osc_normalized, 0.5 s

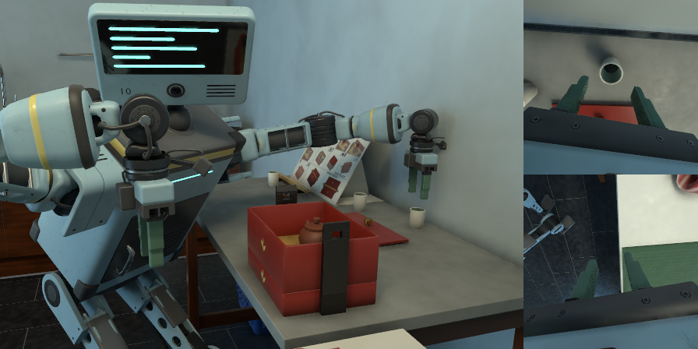R 411 -337 191, 1 0 -100, 88 -48 1, 41. L 540 594 110, -1 0 -100, 68 -73 0, 66. Base. Camera 955 -837 479, -55 81 -22, 83 56 1

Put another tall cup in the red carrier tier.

[0.000, 0.000, 0.000, 0.000, 0.000, 0.000, 0.26, 0.005, 0.008, -0.243, 0.000, 0.000, 0.000, -0.14, 0.000, 0.000, 0.000]
